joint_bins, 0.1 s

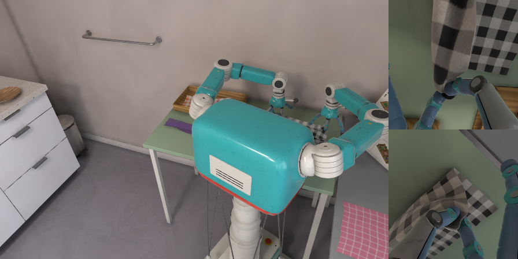R joints 85 34 -75 75 91 -88 -133, 528 -122 113, -3 -1 -100, -98 -18 4, 0, tips 0 2 123, 76 0 122, 0 9 128, -75 0 122. L joints 88 43 -82 95 94 -80 138, 470 125 116, 0 -1 -100, -36 -93 1, 0, tips 0 -5 113, 99 0 106, 0 -17 119, -96 0 108. Torso joints 421. Base. Camera -736 -462 1095, 55 56 -62, 66 -75 -9

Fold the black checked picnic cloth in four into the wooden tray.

126 129 128 131 130 126 130 0 128 128 128 128 128 128 128 128 128 128 128 128 127 128 127 133 126 129 135 0 128 128 128 128 128 128 128 128 128 128 128 128 128 128 128 128
